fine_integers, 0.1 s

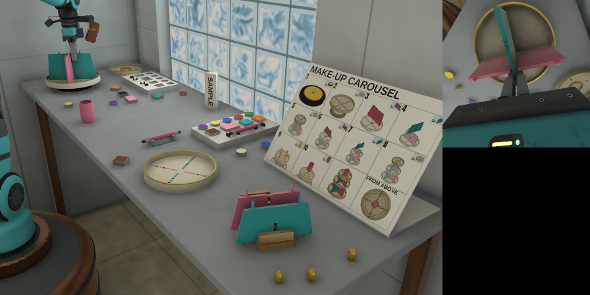R 653 304 124, 0 0 -100, 77 64 1, 5. Base. Camera -443 -1094 516, 76 48 -43, 54 -84 0
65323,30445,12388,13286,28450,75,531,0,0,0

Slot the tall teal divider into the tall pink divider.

65384,30399,12290,13290,28476,75,0,4,-14,1
